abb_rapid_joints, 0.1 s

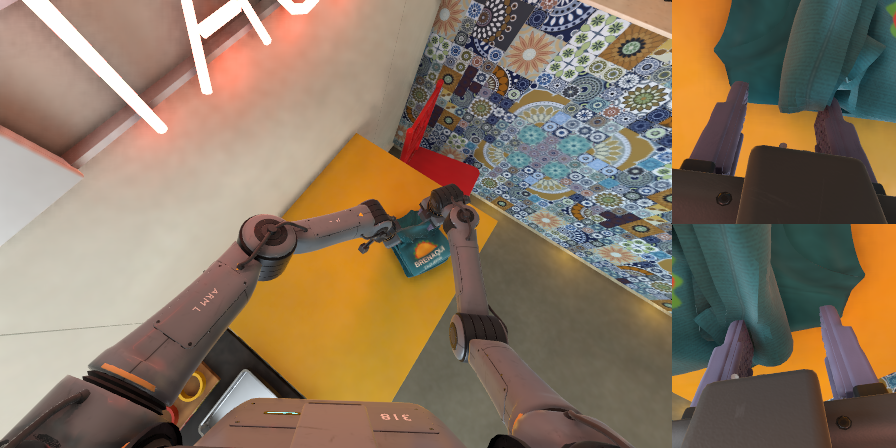R joints 15 9 1 70 -23 -82 -97, 519 -318 879, 5 -9 -99, 89 46 0, 52. L joints 59 -15 -113 45 -37 -9 86, 458 -186 876, 16 -34 -93, -89 -45 1, 52. Torso joints 621. Base. Camera 212 2 1726, 31 1 -95, 3 -100 0
T_ROB_R: MoveAbsJ [15.0,8.9,1.1,70.2,-23.1,-81.7,-97.4], vmax, fine, tool0;
T_ROB_R: g_MoveTo 52.2;
T_ROB_L: MoveAbsJ [59.3,-15.0,-113.5,44.5,-36.6,-9.5,85.8], vmax, fine, tool0;
T_ROB_L: g_MoveTo 51.9;
Set_torso [621.3];
Set_base [0.0,0.0,0.0];

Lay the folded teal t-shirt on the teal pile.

T_ROB_R: MoveAbsJ [14.9,8.8,1.4,70.7,-23.3,-82.2,-97.4], vmax, fine, tool0;
T_ROB_R: g_MoveTo 55.2;
T_ROB_L: MoveAbsJ [59.6,-14.6,-113.3,45.6,-36.7,-10.1,86.1], vmax, fine, tool0;
T_ROB_L: g_MoveTo 54.9;
Set_base [-0.1,-0.1,0.0];
